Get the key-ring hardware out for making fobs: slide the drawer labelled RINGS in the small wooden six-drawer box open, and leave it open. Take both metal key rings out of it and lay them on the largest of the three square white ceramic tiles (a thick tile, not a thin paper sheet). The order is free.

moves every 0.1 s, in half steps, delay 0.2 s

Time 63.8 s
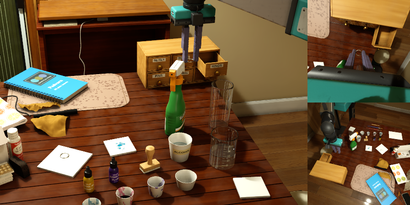C530 R528654586500600500597500526025e543586566

R417500428
R418500426
R418500424
R421500423
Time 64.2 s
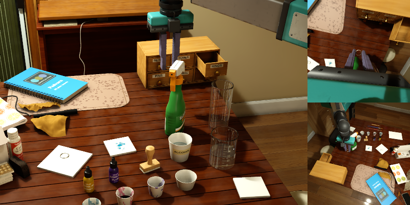C530 R511654571500600500597500526025e527586553

R422500421
R425500421
R425500419
R426500417
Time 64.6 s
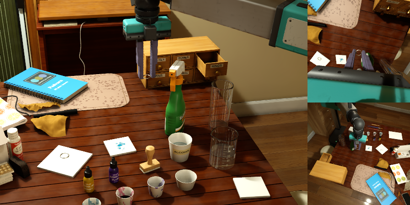C530 R494654555500600500596500526025e513586539

R427500415
R430500414
R432500413
R432500413
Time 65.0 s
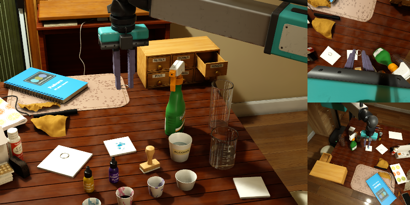C530 R479654538500600500597500526025e499586524

R432500413
R432504415
R432510415
R435526421
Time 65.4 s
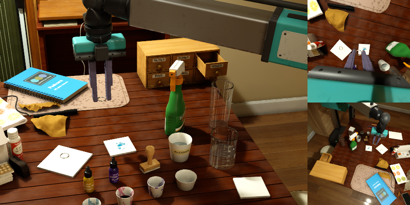C530 R465654519500600500596500526025e486586509

R443550429
R451574444
R462592458
R472594469
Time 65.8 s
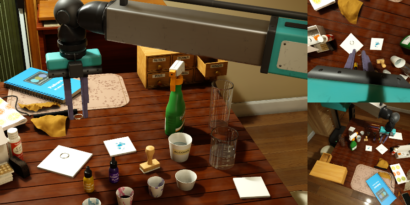C530 R452662504500600500596500526025e475594496

R479586479
R484572486
R493558492
R499544497
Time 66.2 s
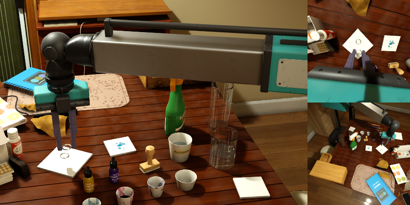C530 R446680498500600500597500526025e470610492

R500530500
R500518500
hold
hold
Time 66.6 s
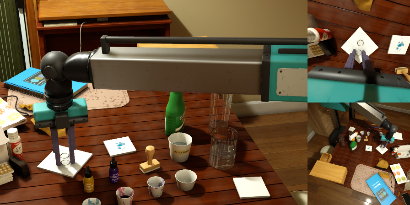C530 R446689497500600500597500526025e470616491

R500500500500500500520
hold
hold
hold
hold
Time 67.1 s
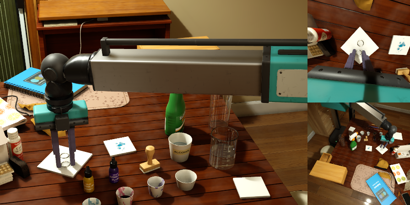C530 R446689497500600500597500526035e470616491

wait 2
R500492500
R500478500
R500456500
R500438500
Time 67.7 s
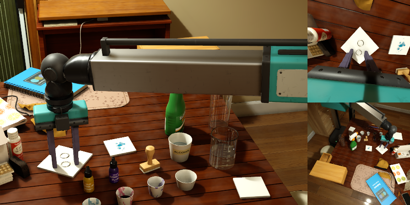C530 R446688497500600500597500526045e470615491

R500420500
R500408500
R500412500
R500426500
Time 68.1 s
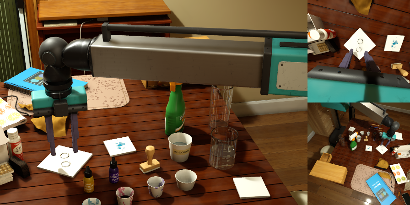C530 R446674497500600500597500526045e470601491

R500448500
R499468502
R499484502
hold
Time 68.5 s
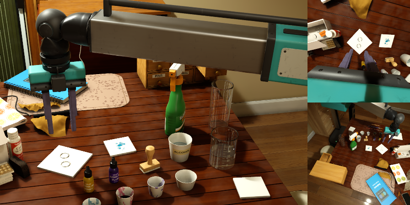C530 R446661497500600500596500526045e470591491

hold
hold
hold
hold
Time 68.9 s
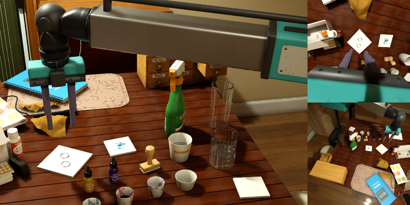C530 R446659497500600500596500526045e470590492

hold
hold
hold
hold
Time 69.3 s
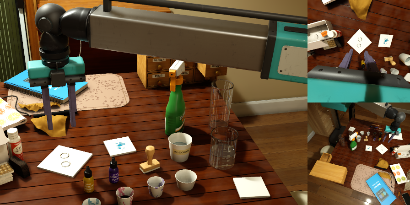C530 R446659497500600500596500526045e470590491

hold
hold
hold
hold
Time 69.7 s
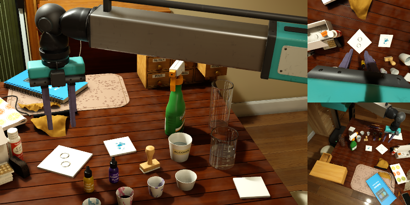C530 R446659497500600500596500526045e470590491

done
